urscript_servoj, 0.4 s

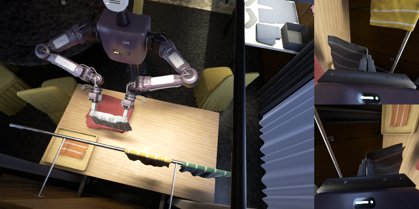R joints 69 55 -99 132 3 -73 2, 511 -102 1197, 88 6 -47, -47 0 -88, 3. L joints 93 48 -115 131 -28 -70 43, 512 97 1196, 88 -9 -47, 47 0 88, 3. Torso joints 939. Base. Camera 907 342 2265, -45 -5 -89, -20 98 4
servoj([1.1957, 0.9566, -1.7196, 2.2977, 0.0541, -1.2762, 0.0302]) # right
rq_move(249) # right
servoj([1.6147, 0.8385, -2.0024, 2.2852, -0.4828, -1.2160, 0.7587]) # left
rq_move(249) # left
set_torso([0.939])
set_base([0.000, 0.000, 0.0000])

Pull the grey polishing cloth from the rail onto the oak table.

servoj([1.1146, 0.9352, -1.7250, 2.2370, 0.1046, -1.2368, -0.0067]) # right
rq_move(255) # right
servoj([1.6010, 0.7940, -2.0847, 2.2262, -0.4139, -1.1798, 0.7590]) # left
rq_move(255) # left
set_base([0.000, 0.000, 0.0002])
